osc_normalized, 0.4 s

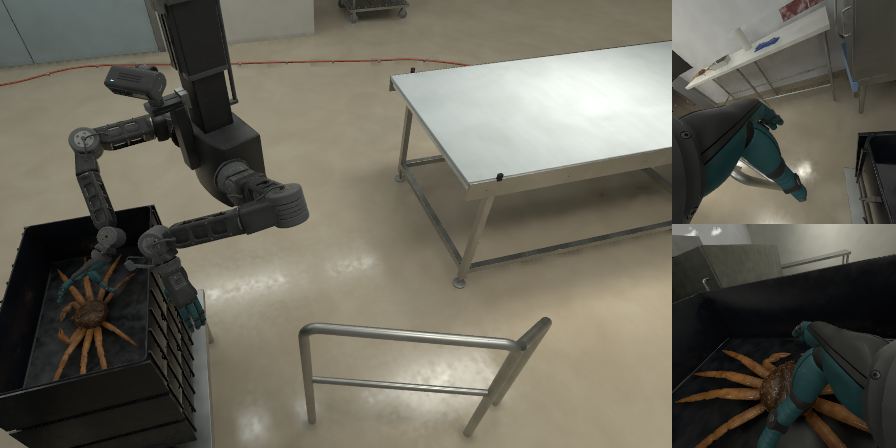R 602 69 932, 31 65 -70, 91 -41 2, 96, tips 15 -36 107, 21 130 107, 4 131 108, -13 131 104. L 397 476 1131, 10 -4 -99, 6 -100 4, 96, tips 15 12 123, 21 -106 124, 4 -106 125, -13 -107 122. Base. Camera 493 1262 2171, -44 -54 -71, -77 63 0

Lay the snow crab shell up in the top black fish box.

[-0.083, -0.171, 0.513, 0.000, 0.000, 0.000, -1.00, 0.000, 0.000, 0.000, 0.000, 0.000, 0.000, 0.000, 0.000, 0.000, 0.000, 0.000, 0.000, 0.000, 0.000, 0.000, 0.000, 0.000, 0.000, -1.00, 0.000, 0.000, 0.000, 0.000, 0.000, 0.000, 0.000, 0.000, 0.000, 0.000, 0.000, 0.000, 0.000, 0.000, 0.000]
